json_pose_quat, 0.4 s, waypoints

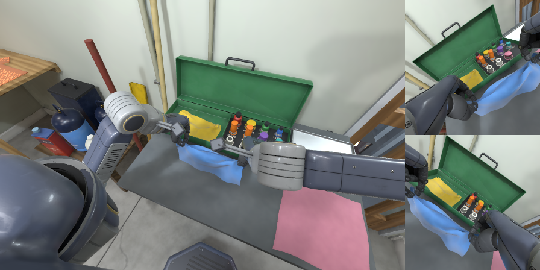R 383 22 152, -1 14 -99, 100 10 0, 0, tips 16 49 121, 15 64 124, 6 45 63, -10 43 56, -22 42 51. L 389 212 152, -2 -15 -99, -99 11 0, 0, tips 14 -40 123, 16 -55 124, 6 -45 62, -11 -43 56, -22 -42 51. Base. Head 22 50. Camera 105 30 587, 59 24 -77, 38 -93 0
{"right": {"position": [0.383, 0.022, 0.152], "rotation": [0.053, -0.670, -0.739, -0.049], "gripper": 0.000, "thumb": [0.016, 0.049, 0.121], "index": [0.015, 0.064, 0.124], "middle": [0.006, 0.045, 0.063], "ring": [-0.010, 0.043, 0.056], "little": [-0.022, 0.042, 0.051]}, "left": {"position": [0.389, 0.212, 0.152], "rotation": [0.054, 0.665, -0.743, 0.049], "gripper": 0.000, "thumb": [0.014, -0.040, 0.123], "index": [0.016, -0.055, 0.124], "middle": [0.006, -0.045, 0.062], "ring": [-0.011, -0.043, 0.056], "little": [-0.022, -0.042, 0.051]}, "base": [0.000, 0.000, 0.000], "head": [0.385, 0.872]}

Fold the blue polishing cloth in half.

{"right": {"position": [0.389, 0.073, 0.152], "rotation": [0.051, -0.666, -0.743, -0.046], "thumb": [0.018, 0.063, 0.113], "index": [0.018, 0.045, 0.117], "middle": [0.006, 0.044, 0.063], "little": [-0.021, 0.042, 0.051]}, "left": {"position": [0.395, 0.263, 0.152], "rotation": [0.052, 0.662, -0.746, 0.045], "thumb": [0.018, -0.060, 0.114], "index": [0.021, -0.034, 0.114], "little": [-0.022, -0.041, 0.051]}}
